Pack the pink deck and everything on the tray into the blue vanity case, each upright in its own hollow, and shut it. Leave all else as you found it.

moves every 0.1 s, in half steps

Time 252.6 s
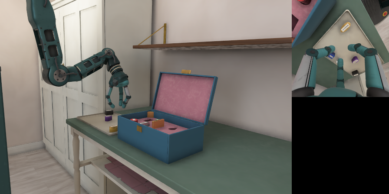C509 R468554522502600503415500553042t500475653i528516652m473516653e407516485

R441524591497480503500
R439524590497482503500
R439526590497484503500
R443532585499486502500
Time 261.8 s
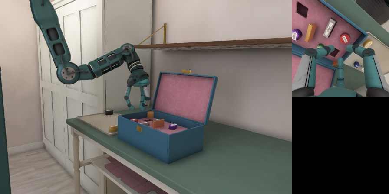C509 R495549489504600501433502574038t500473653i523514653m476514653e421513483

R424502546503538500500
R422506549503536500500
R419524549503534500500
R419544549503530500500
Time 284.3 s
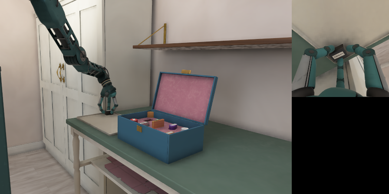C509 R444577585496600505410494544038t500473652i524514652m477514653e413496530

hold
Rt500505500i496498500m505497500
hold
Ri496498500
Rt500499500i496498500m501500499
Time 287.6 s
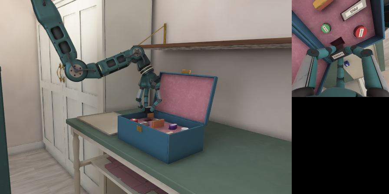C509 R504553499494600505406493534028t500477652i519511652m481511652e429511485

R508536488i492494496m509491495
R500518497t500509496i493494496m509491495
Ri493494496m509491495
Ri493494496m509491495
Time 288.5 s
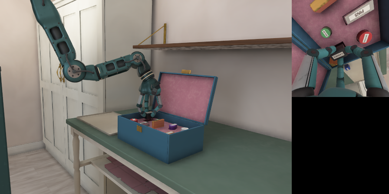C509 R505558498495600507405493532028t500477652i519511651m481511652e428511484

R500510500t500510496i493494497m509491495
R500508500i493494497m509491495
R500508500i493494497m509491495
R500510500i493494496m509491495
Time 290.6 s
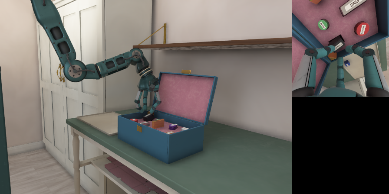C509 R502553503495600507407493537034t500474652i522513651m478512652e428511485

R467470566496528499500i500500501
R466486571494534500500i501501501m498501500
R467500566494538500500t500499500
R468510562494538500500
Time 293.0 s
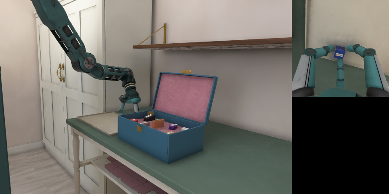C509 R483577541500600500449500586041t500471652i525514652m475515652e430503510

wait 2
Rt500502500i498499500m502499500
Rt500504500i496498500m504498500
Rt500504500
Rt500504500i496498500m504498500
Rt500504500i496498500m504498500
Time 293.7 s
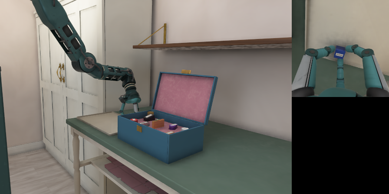C509 R483577541500600500449500586033t500475652i521512652m478513652e430503510

Rt500504500i496498500
Rt500499500i500500501m504498500
Rt500502499i497498498m503498499
Rt500506498i492495496m507496497
Rt500508497i490494495m508495496
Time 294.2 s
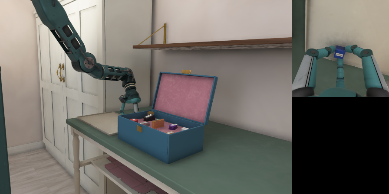C509 R483577541500600500449500586029t500477652i520511652m480511652e430503510

R500496500t500506498i492495497m506496497
R500482497
R502462494
R508444478
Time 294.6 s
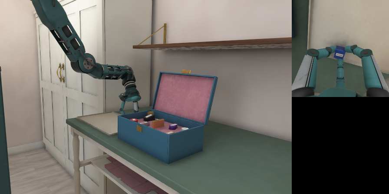C509 R483573541500600500449500586028t500477652i520511652m481511652e429504509

R515432460
R522432440
R527436425500502500500t500507497i491494495m508495496
R529440417i490494495m509495496
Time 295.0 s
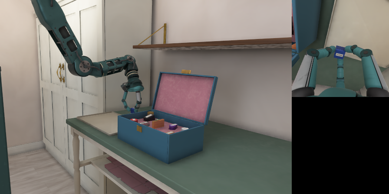C509 R487559529501600500449500586028t500478652i520511652m481511652e428507501

R530444415500502500500t500508497i489493495
R533448415499504502500i490493495
R533456412499504502500i490493495
R535472406498504499500i490493495
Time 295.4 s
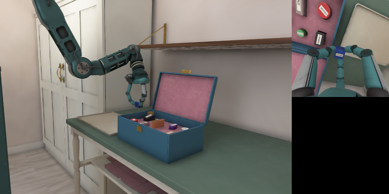C509 R493549513500600500451500587028t500478652i519511652m481511652e431508494

R536488402498504499500
R535496401498504499500
R536498402500504500500
R536500402500504500500
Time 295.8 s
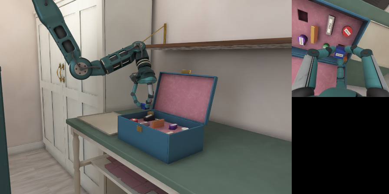C509 R502546489500600501454499589028t500478652i519511652m481511652e433509486

R537500401498504499500
R536504399498504499500
R536510402
R531526414498502499500
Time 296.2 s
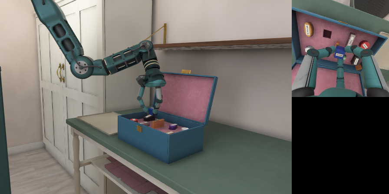C509 R509547470500600501456500590028t500478652i519511652m481511652e439507479

R525538427
R518544455
R508542478
R502526494
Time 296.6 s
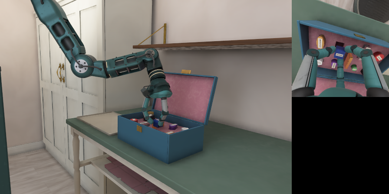C509 R514556456500600500457500590028t500478652i519511652m481511652e441506474

R500510500
hold
hold
R500504500499500502500
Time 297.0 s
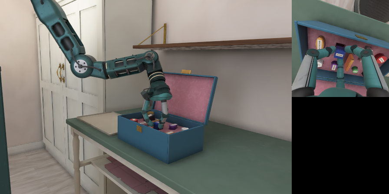C509 R514557456500600500457500590028t500478652i519511652m481511652e440506474

R500510500499500504500
R500512500
R500510500i490493495
R500508500i490493495
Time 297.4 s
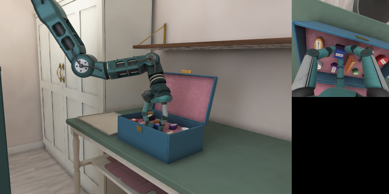C509 R514560456499600499457500590028t500478652i519511652m481511652e441505475

R500508500i490493495
R500508500i490493495
R500510500i490493495
R500510500i490493495
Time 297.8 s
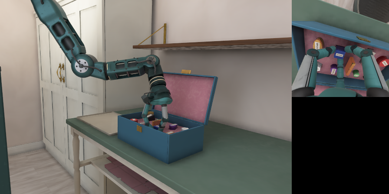C509 R514561456499600499457500590028t500478652i519511652m481511652e441505475

R500510500i490493495
Ri490493495
Ri490493495
Ri490493495m509495496
Ri490492495
Rt500506498i493494497m507496497
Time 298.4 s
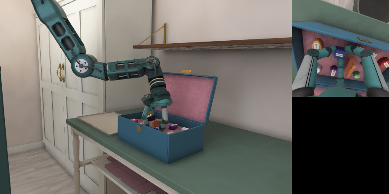C509 R514563456499600499457500590028t500478652i519511652m481511652e441505475

Rt500502499i497498499m502499499
R500502500t500499500i501500500m499500500
R500500500t500499500i501501500m499501500
R499496502t500498500i502501500m498501500
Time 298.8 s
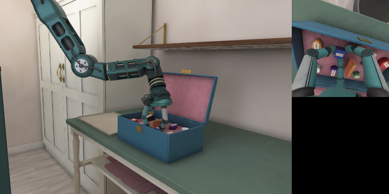C509 R514563456499600499457500590031t500476652i521512653m480512652e441505474

R500482503t500498500i502501500m498501500
R500466506498498499500t500494500i505503500m495503500
R497450521497492497500t500492500i507504500m493504500
R493444539497486495500t500493500m493504500
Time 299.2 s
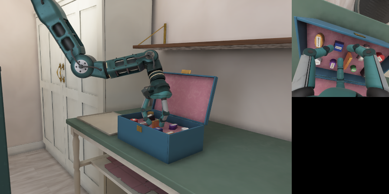C509 R514554459500600498453502588043t500469652i526515653m475515652e440506476

R493456552493478489500
R493476557490472487500
R495492556489470485500
R496500551489470485500
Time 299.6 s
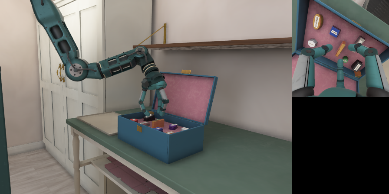C509 R513550471512599492437514577050t500467652i529517653m471517652e432510480

R494504550489470485500
R496506551489470485500
R494508553488470487500
R493508554486472488500
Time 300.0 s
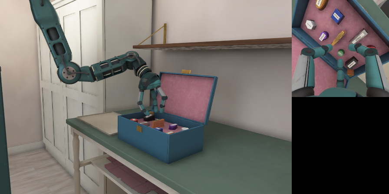C509 R512551482524596486424527559050t500467652i529517653m471517652e423513482

R494508553488478490500
R497506547491482492500
R499504528
R499502510
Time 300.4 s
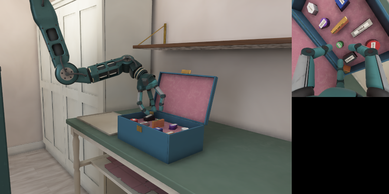C509 R511552490530594484420534549050t500467652i529517653m471517652e419514484

hold
hold
Rt500494500i505503500m495503500
Rt500488500i510506500m490506500
Rt500484500i514508500m486508500
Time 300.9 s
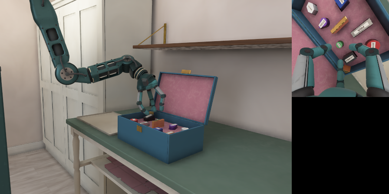C509 R511552490530594484420534549059t500462652i532519653m467519652e419514484

Rt500482500i516509500m484509500
Rt500484500i515508500m486508500
Rm490506500
hold
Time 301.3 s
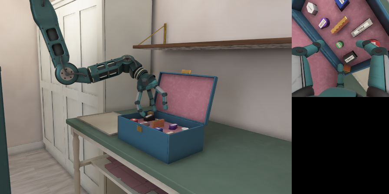C509 R511552490530594484420534549097t500442652i549528653m451528652e419514484

hold
hold
hold
R500514500
R501526498
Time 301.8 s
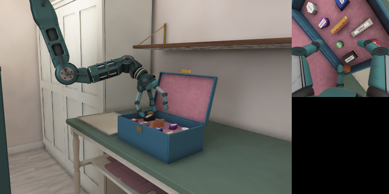C509 R511553490530594484420534549101t500441652i551529653m449530652e419514484

R501528498
R500522500
R498516499
R497510497
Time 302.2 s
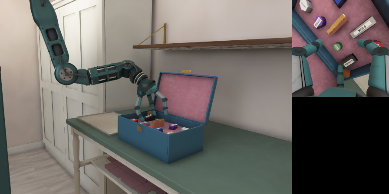C509 R511558490530594484420534549101t500441652i551529653m449530652e418514484

R497506497
R494504498
hold
R497502497
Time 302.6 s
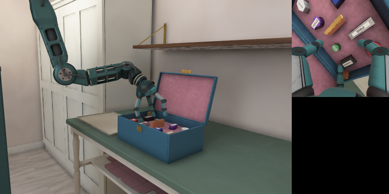C509 R510559489530594484420534549102t500441652i551529653m449530652e417514483

hold
hold
R503498503
R506496505
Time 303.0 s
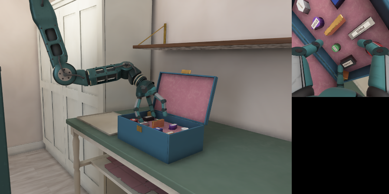C509 R510559489530594484420534549102t500441652i551529653m448530652e417514483

R508488506
R505478504
R502468501
R498464499
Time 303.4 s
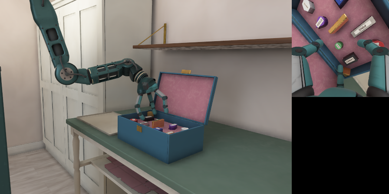C509 R512555490530594484420534549102t500441652i551529653m448530652e419514484

R498476499
R500492500
hold
hold
